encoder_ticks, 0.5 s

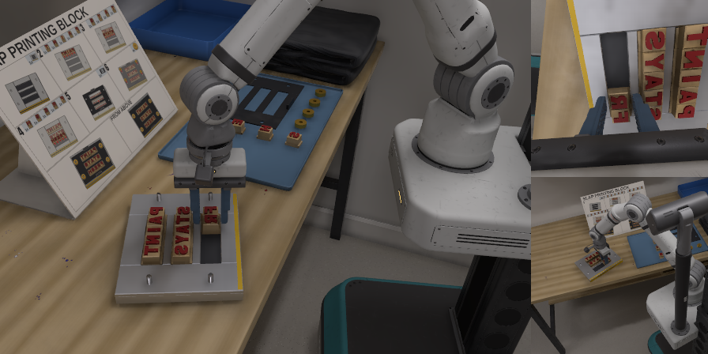R joints -31 34 103 0 43 112, 517 279 51, 0 0 -100, 99 16 0, 35. Torso joints 434. Camera 397 988 655, 4 -81 -59, -100 -8 5
1691,2430,3219,2050,2541,3322,35,434

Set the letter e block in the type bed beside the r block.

1792,2364,3306,2047,2524,3288,38,434
